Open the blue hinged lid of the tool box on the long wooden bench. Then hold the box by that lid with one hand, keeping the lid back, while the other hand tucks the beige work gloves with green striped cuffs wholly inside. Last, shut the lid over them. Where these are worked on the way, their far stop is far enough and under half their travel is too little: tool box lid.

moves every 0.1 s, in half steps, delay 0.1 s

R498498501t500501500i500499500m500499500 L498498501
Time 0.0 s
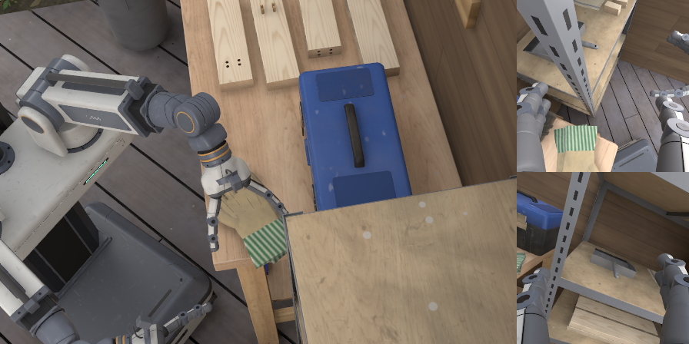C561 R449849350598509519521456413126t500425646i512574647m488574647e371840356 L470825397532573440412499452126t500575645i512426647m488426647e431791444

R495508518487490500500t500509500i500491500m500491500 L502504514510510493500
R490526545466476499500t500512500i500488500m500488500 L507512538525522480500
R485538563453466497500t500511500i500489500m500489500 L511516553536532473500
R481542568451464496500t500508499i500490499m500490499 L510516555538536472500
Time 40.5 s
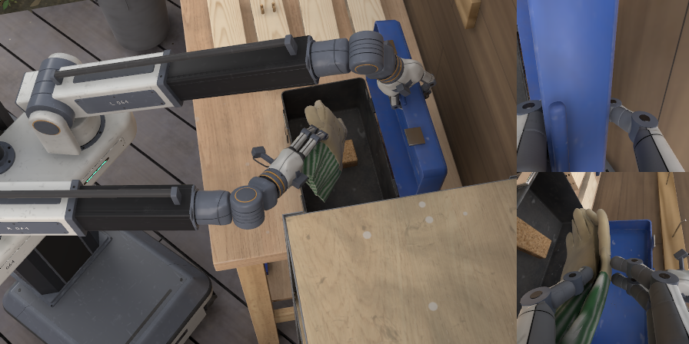C561 R506838450558530576521405522020t500480644i512517646m488518646e445821405 L563827471555582516581443513010t500498644i512472645m488471645e505784463

R519554515488502508500
R518550511487502506500
R510528505
R501506502496500501500
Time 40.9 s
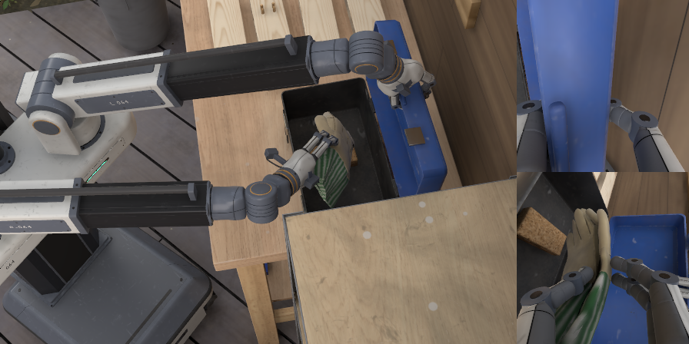C561 R512851454556541572526409531020t500480644i512517646m488518646e451827410 L563827471555582516581443513009t500498644i512472645m488471645e505784463

hold
hold
hold
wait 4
R502516501496500501500
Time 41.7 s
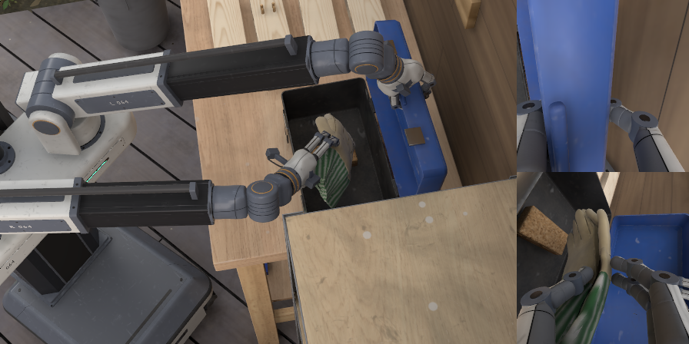C561 R512851454556542572527409532021t500480644i512517646m488518646e452827410 L563827471555582516581443513009t500498644i512472645m488471645e505784463

R508536506493500504500
R511544507491500505500
R509540503490502503500
R509540503490502503500
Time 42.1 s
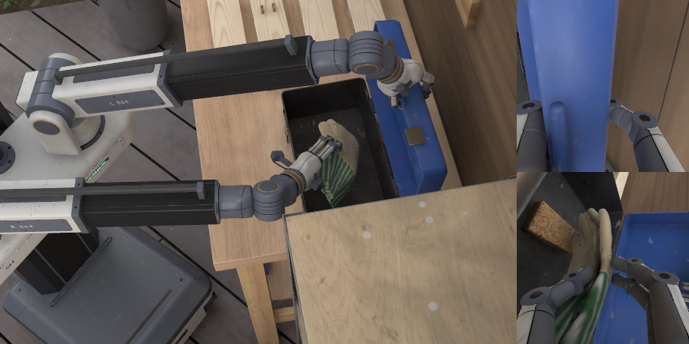C561 R514859455555547569529412537021t500479644i512517646m488517646e455830412 L563827471555582516581443513009t500498644i512472645m488471645e505784463

R509542503490500503500
R510542505491500505500
R507538504491500505500
R503524503
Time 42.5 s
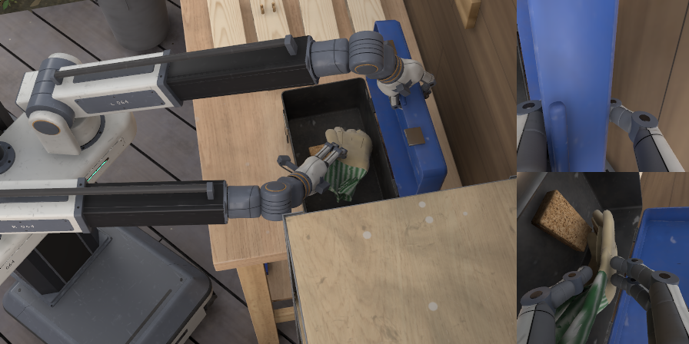C561 R517869456554553566532415542021t500478645i512517645m488516645e458835415 L563827471555582516581443513009t500498644i512472645m488471645e505784463

hold
hold
hold
Rt500510497i500492497m500492498
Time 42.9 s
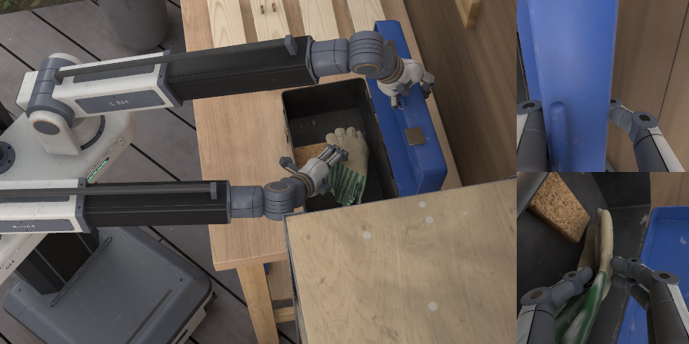C561 R517872456553554565533416543021t500479645i512517645m488517645e459838416 L563827471555582516581443513009t500498644i512472645m488471645e505784463

Rt500499500i500499500m500499500
Rt500499500i500501500m500501500
Rt500498500i500503500m500503500
Rt500498500i500504500m500504500
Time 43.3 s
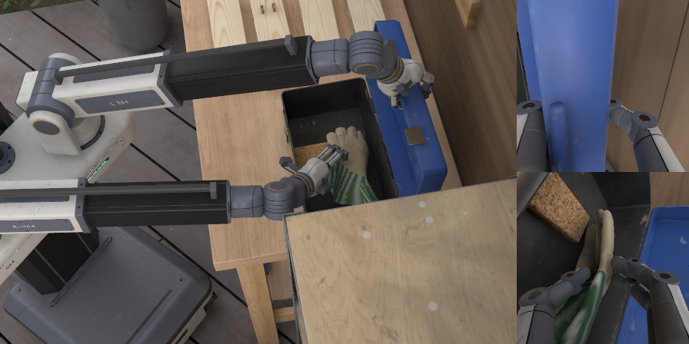C561 R517871456553554565533416543024t500476645i512518646m488518646e459837416 L563827471555582516581443513009t500498644i512472645m488471645e505784463

Rt500492500i500511500m500510500
Rt500488500i500515500m500512501
Rt500488500m500510501
Rt500493500i500506501m500506501
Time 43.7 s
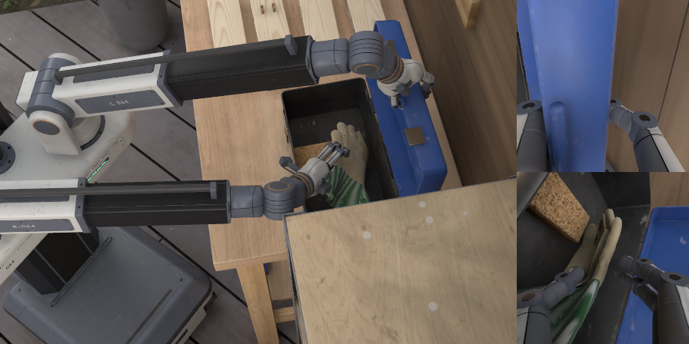C561 R517871456553554565533416543046t500466645i512530646m488528646e459837416 L563827471555582516581443513009t500498644i512472645m488471645e505784463

Rm500503500
R493494504499504504500t500502500i500499500m500502500
R487490514503508516500t500503500i500499500
R483484520503508524500
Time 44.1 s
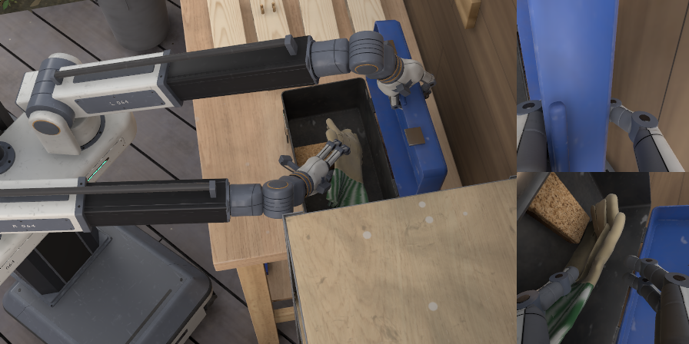C561 R517871457553556564536417543054t500462645i512533647m488532647e459837416 L563827471555582516581443513009t500498644i512472645m488471645e505784463

R479480521504508526500
R482482516502508520500 Li500501500
hold
hold
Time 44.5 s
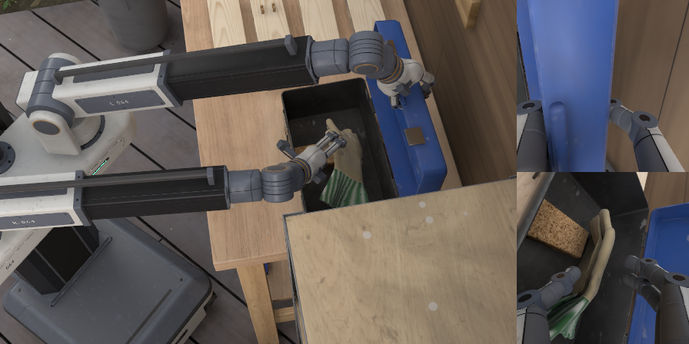C561 R513868460547563562551423538052t500464645i512533647m488533647e459831421 L563827471555582516581443513009t500498644i512472645m488471645e505784463

Lm500503500
hold
R492488500501500502500
R480476502501502504500
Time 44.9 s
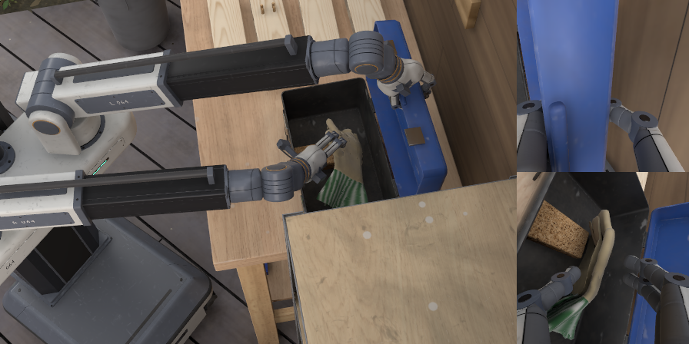C561 R513868460547563562551423538052t500464645i512533647m488533647e459830421 L563827471555582516581443513009t500498644i512472645m488471645e505784463

R467456495
R455438482499500498500
R445428468499496490500t500502500
R438422460499492484500
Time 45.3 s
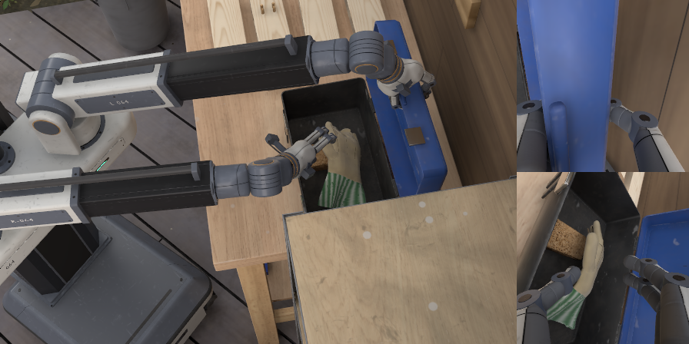C561 R506859458547563562552423538052t500464645i512533647m488533647e453823420 L563827471555582516581443513009t500498644i512472645m488471645e505784463

R436428452502492479500
R435440448508492477500
R448460459511494480500
R475480480
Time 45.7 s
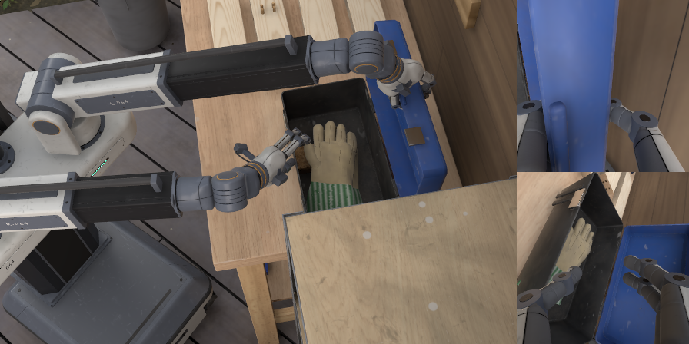C561 R494846450552555566539416539050t500466645i512533647m488533647e437816410 L563827471555582516581443513009t500498644i512472645m488471645e505784463

R494494495
hold
hold
hold
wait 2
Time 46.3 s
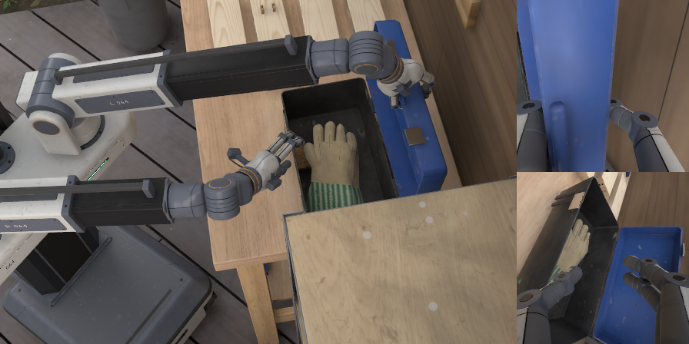C561 R491844447553551568535414537050t500466645i512533647m488533647e434816407 L563827471555582516581443513009t500498644i512472645m488471645e505784463

R498498501
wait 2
R496498499
R494498495 Lt500498499m500502500
R483494484 L489498499t500499500m500501500
R468488468500498500500 L480498496t500501500i500499500m500499500
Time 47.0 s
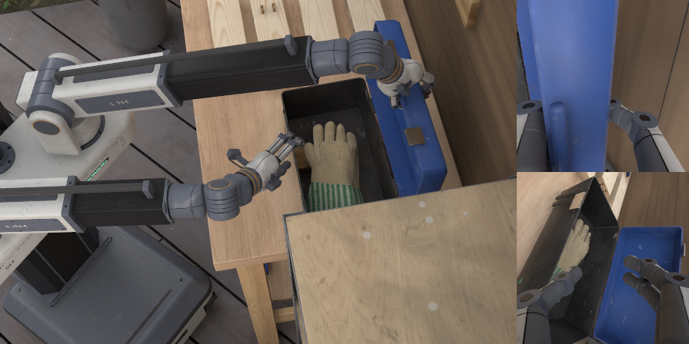C561 R491844447553551568535414537050t500466645i512533647m488533647e433816407 L563827471555582516581443513009t500498644i512472645m488471645e505784463

R450484450500496500500 L469494495t500502500i500497500m500497500
R438484439 L460492493499500498500t500499499i500499500m500499500
R433482434500496500500 L452490493499500496500t500500499i500498500m500498500
R433482434 L448490492501500496500t500502499i500496500m500496500
